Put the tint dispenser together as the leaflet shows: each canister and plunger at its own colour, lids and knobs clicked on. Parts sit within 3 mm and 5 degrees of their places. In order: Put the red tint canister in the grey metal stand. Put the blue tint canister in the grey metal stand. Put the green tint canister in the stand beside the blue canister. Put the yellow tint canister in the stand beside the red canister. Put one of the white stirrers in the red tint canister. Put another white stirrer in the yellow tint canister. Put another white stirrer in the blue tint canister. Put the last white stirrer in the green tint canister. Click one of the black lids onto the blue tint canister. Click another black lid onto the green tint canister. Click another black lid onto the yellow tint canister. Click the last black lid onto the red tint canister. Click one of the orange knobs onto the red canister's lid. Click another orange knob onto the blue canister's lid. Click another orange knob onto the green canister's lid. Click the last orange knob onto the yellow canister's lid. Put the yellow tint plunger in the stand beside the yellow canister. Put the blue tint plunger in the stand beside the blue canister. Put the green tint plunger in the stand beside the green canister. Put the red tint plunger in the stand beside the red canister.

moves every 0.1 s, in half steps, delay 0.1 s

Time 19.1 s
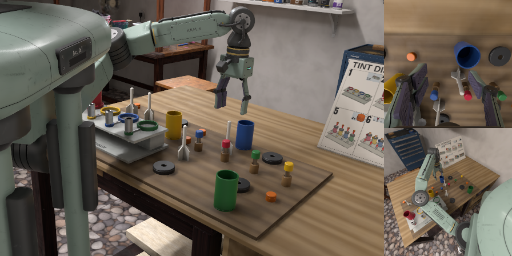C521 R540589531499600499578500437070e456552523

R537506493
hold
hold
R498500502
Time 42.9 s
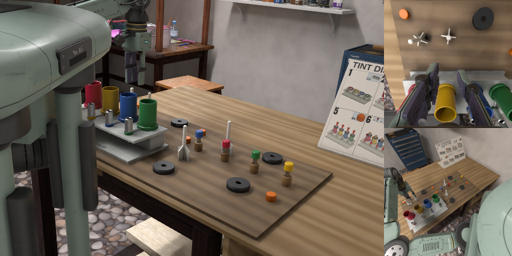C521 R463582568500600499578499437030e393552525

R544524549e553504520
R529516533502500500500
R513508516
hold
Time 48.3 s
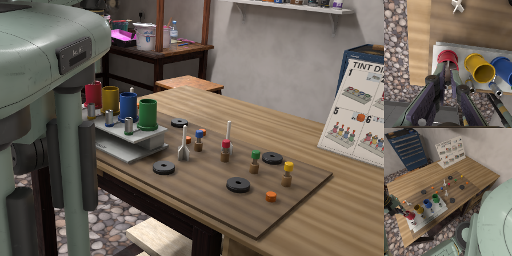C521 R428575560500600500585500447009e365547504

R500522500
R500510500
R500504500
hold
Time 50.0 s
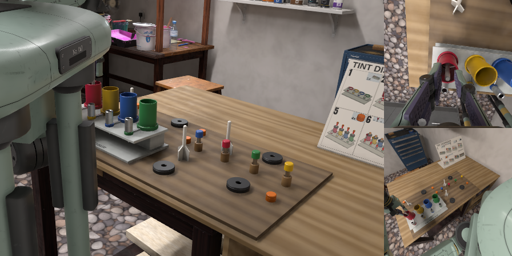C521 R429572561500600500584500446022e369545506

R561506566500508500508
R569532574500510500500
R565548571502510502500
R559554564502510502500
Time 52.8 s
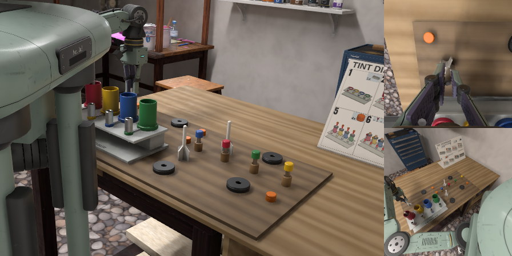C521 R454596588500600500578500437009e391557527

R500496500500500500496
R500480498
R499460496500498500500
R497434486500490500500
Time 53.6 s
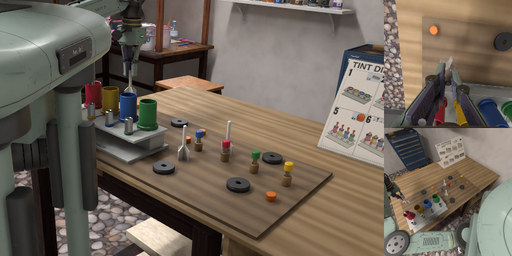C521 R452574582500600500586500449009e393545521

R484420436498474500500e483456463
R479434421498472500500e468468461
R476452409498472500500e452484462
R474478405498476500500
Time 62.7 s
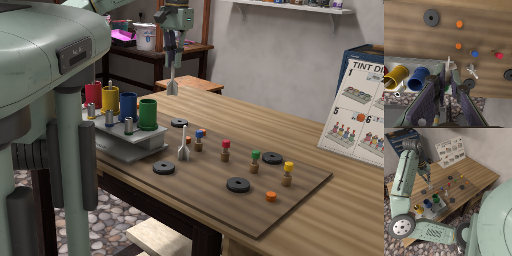C521 R486558536501600500583500444009e407539521

R401488513498496500500e415492472
R400496501498496502500e415498470
R410506487e419506471
R435512480500498502500e437510478
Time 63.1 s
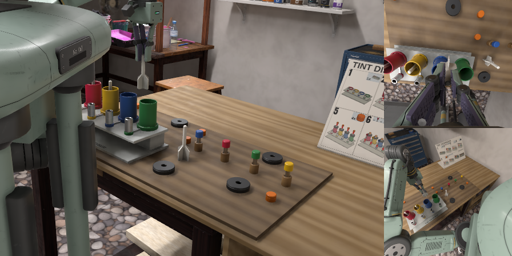C521 R465557537501600500584500446009e388539515

R461512479e460510485
R483508487e482506493
hold
hold
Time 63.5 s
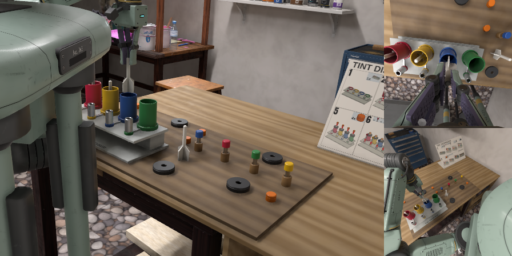C521 R460558534500600500584500446009e383540513

hold
R502504500
R500510500
R500518500
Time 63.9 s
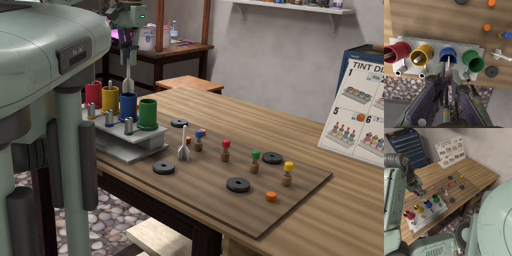C521 R460559534500600500584500446009e383540513

R500524500
R500536500
R500550500
R500560502e481526506
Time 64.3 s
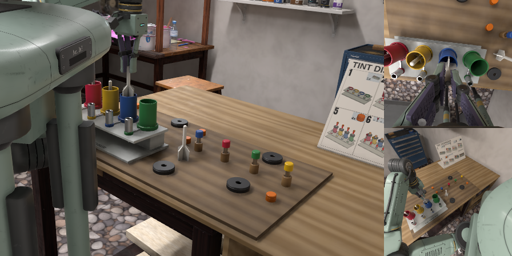C521 R460567534500600500584501446009e380544514

R500560500e480524504
R500548500
R500534500
R500520500
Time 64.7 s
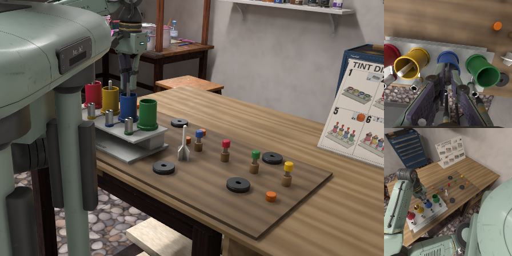C521 R460578534500600500584500446009e378549516

R500512500
hold
hold
hold
R498500500500500500513
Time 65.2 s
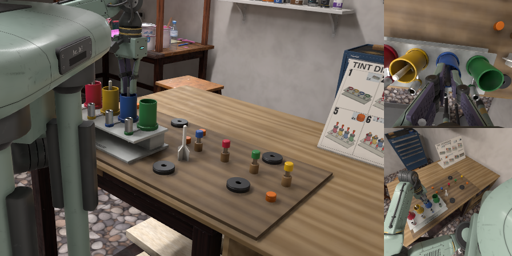C521 R460580534500600500584500446009e377550516

hold
R500500500
hold
hold
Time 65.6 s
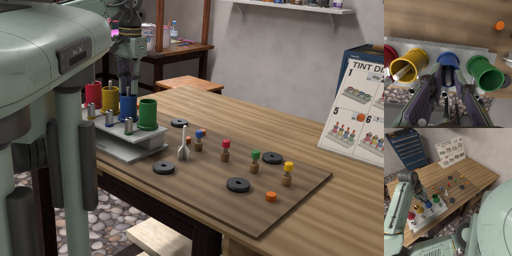C521 R460580534500600500584500446022e377550516

hold
R500490500
R500472500
R509458494
R525454483
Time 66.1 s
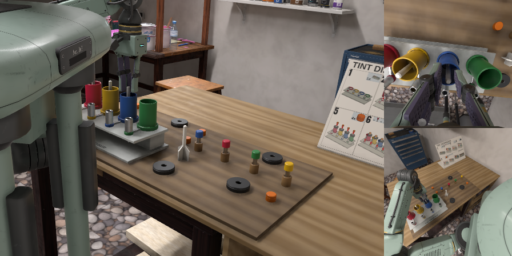C521 R460576534500600500584500446022e379547515

R547464469500504500500e541464500
R573484453500506500500e556464506
R589504442500506500508e572486527
R592520439500506500500e581506537
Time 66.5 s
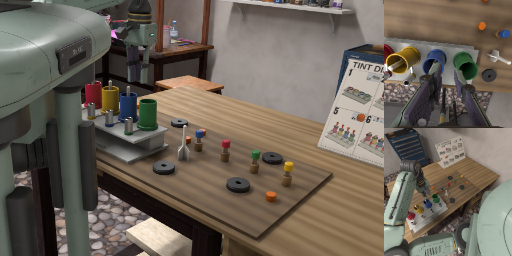C521 R472570526500600500583500444022e391541518

R593528441500508498500e588520542
R591534442500508498500e589524540
R587540445498506498500
R582546448500506498500
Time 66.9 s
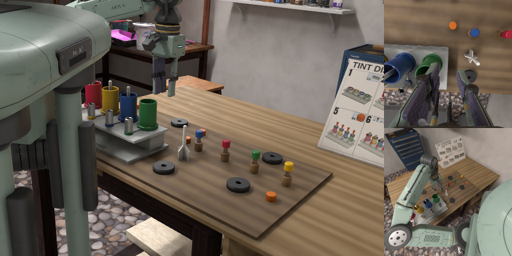C521 R492576513500600500580500440030e410545525

R567548457500506500500e571526521
R541542472e549538523
R522532488
hold
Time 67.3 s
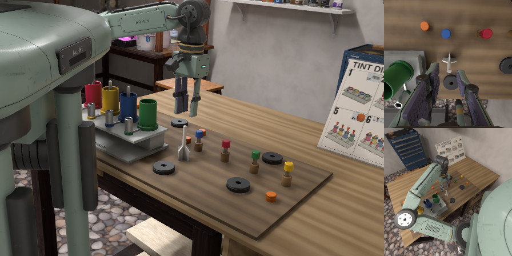C521 R504585505499600500578501437030e421550529

R500502498500500498500
hold
hold
R496510501
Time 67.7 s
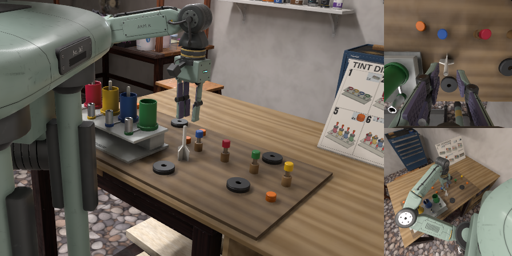C521 R504586505500600500578500437030e421550529

R492524500
R494536499
R498538498
R498532500
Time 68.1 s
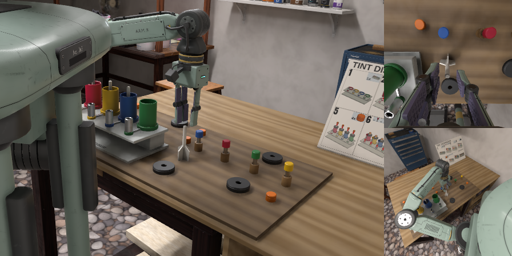C521 R503592505500600500578500437030e419553531

R500520500
R500510500
hold
hold
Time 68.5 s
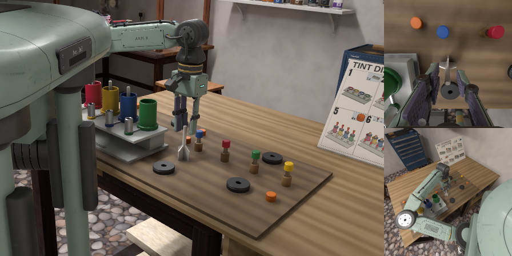C521 R503596505500600500578500437030e419555531

R500500500500500500477
hold
hold
hold
hold
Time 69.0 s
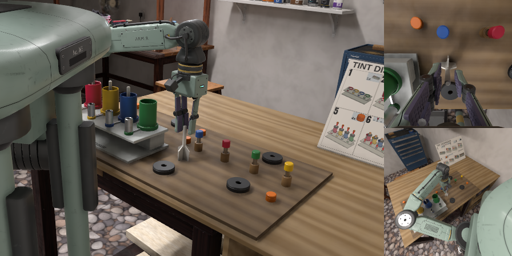C521 R503596505500600500578500437015e419555531

hold
hold
R500500500500500500496
R500498500
R500484500
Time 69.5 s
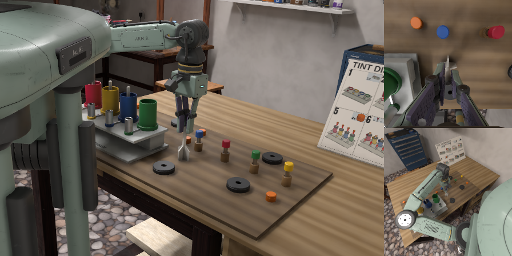C521 R503596505500600500578500437009e419555531

R498464500
R496438503
R493418505500498500500e499462482
R485408509e494456477
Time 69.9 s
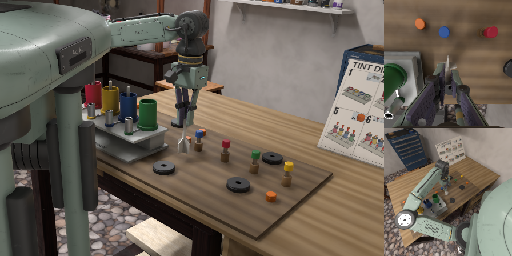C521 R502586505500600500578500437009e419550529

R478404512500498500500
R470408516500496500500
R461412522
R447426533500498502500e463472479
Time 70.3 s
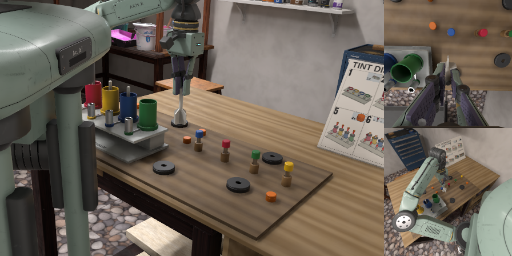C521 R497566508501600500579499439009e416542525

R434442539500498502500e441466471
R425472545500496502500e426478474
R425498543e423498482
R442514536e440512493
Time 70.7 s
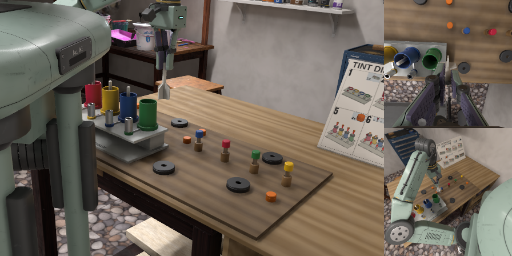C521 R483556517500600500581500441009e401538520

R463516521e465514499
R483510509
hold
hold
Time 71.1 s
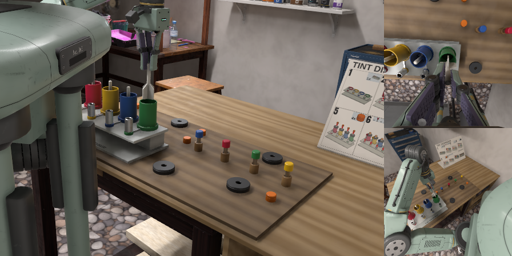C521 R476558521500600500581500441009e397540519

hold
R500506500
R500510500
R500516502
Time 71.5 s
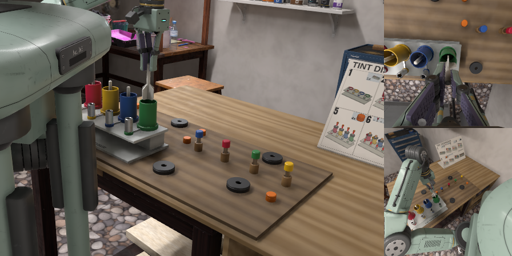C521 R476559521500600500581500441009e396541520

R500522500
R500538500
R500552500
R500560500500498498500
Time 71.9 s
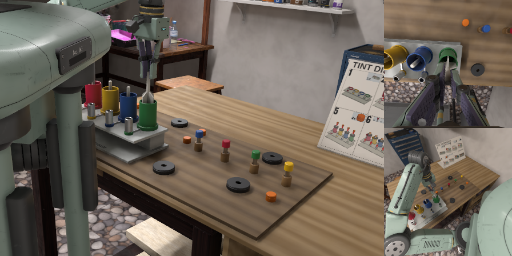C521 R476567521500600500581500441009e394545522

R500556500
R500548500e487518505
R500536500
R500520500
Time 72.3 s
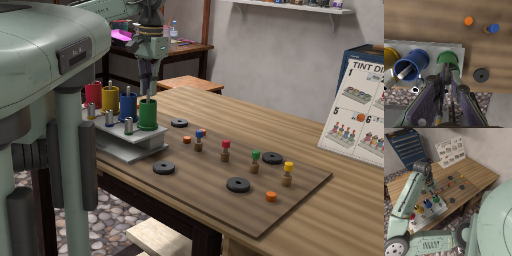C521 R476578521500600500581500442009e391550523

R500512500
hold
hold
hold
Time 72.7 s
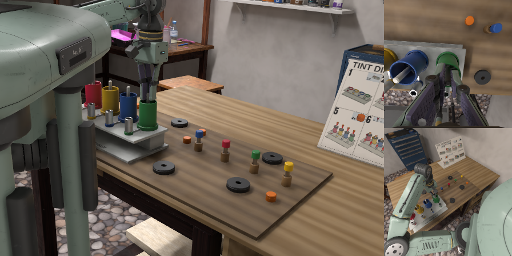C521 R476579521501600500581499442009e391550523

R500500500500500502513
hold
R500500500500500500500
hold
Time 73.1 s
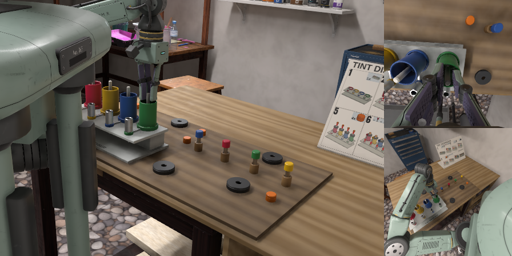C521 R476580521500600500581500442022e391550523

hold
hold
R500490500
R500472500
R507456495
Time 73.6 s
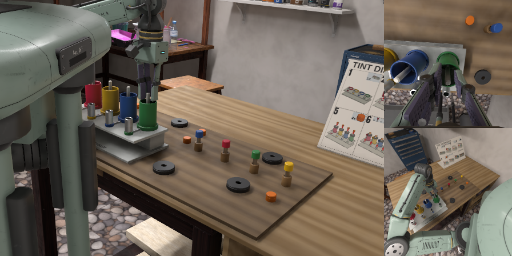C521 R476578521500600500581500442022e392549523

R519446484
R538458466
R563488447500502500500e556464495
R577514434500502500540e573484510
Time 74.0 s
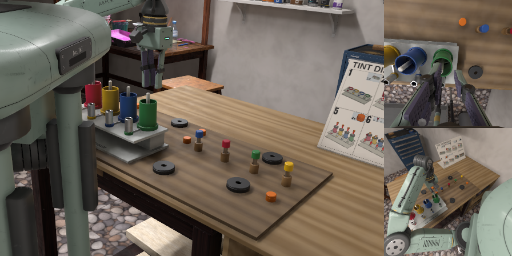C521 R482569516500600500581500441022e401542522

R579528432500502500540e584506523
R579538434500502500540e585510518
R575544437500502498540e587524520
R573548435500502498540e587524516
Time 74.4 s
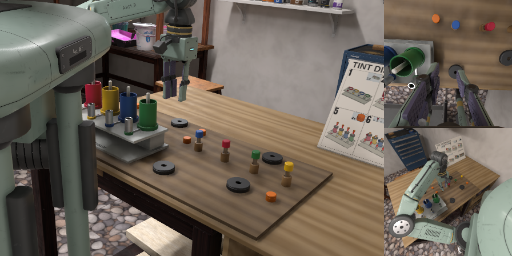C521 R499575501499600500580501440038e420544526

R573552437500502498536e585516506
R573554437500502498500e593530505
R571556437500502498500e596534500
R572560439500502498500e588524491
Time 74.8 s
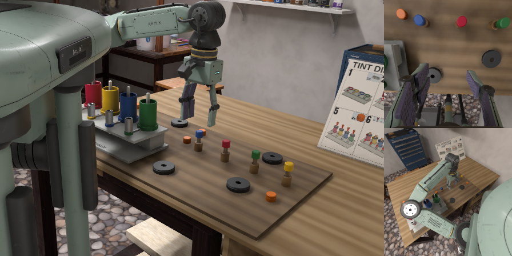C521 R515586487499600500579501439073e440549527

R572560439500502498500e581516485
R570560440500502498500e577514479
R565560445500502498500
R554554455
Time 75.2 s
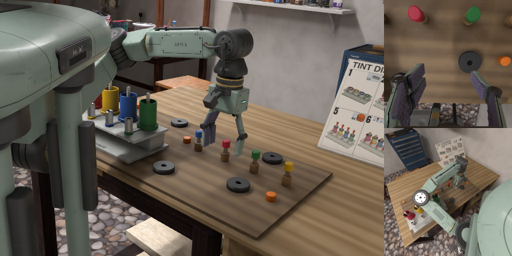C521 R530599474499600500578501438078e457553522

R539542468
R523526481
R509510492
R502502500
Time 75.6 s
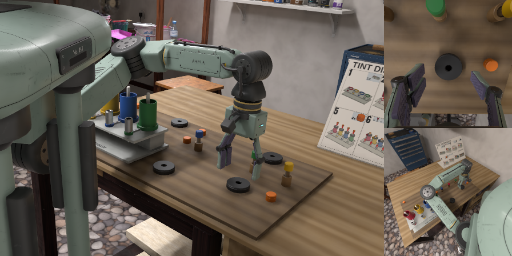C521 R537607468500600500578500438078e464555520

hold
hold
R500510502
R500522502
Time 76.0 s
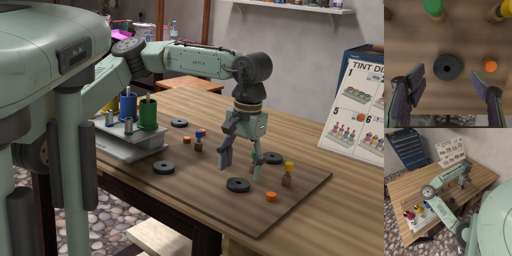C521 R537607468500600500578500438078e464556520

R498532502
R498532502e499508504
R500528502
R500518500500502500500
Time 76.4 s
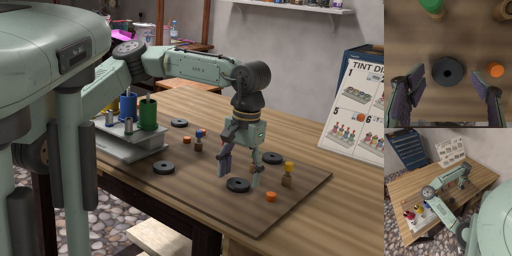C521 R537614468500600500578500438078e464558521

R500508500
hold
R500500500
R500500500500500500469
hold
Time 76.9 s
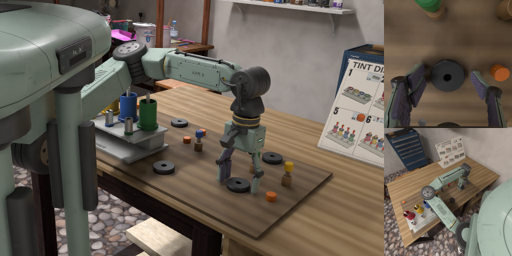C521 R537615468500600500578500437078e464559521

hold
hold
hold
hold
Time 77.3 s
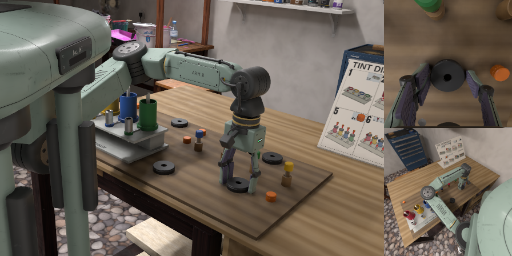C521 R537615468500600500578500437057e464559521

hold
hold
R498498500
R496486503
